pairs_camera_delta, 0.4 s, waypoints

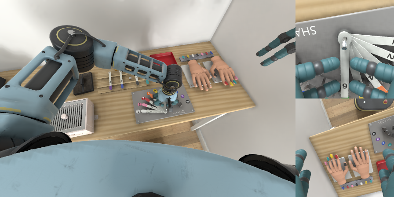R 384 -107 294, 0 46 89, -99 -9 5, 112, tips 19 -66 131, 19 66 131, -19 66 131, -19 -66 131. L 89 25 586, 0 46 89, -100 4 -2, 12, tips 19 14 109, 19 -14 109, -19 -14 108, -19 14 109. Base. Head 6 63. Camera 1377, 0 -45 -89

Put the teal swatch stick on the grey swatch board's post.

R: position x=+0 y=+0 z=+0 | L: position x=-3 y=-22 z=-30 rotation rx=+0.0 ry=-2.5 rz=-4.7 grip=+1 thumb thumb_x=+0 thumb_y=+0 thumb_z=+0 index index_x=+0 index_y=-1 index_z=+0 middle middle_x=+0 middle_y=+1 middle_z=-1 ring ring_x=+0 ring_y=+0 ring_z=-1 | base forward=+0 left=+0 turn_left=+0.0
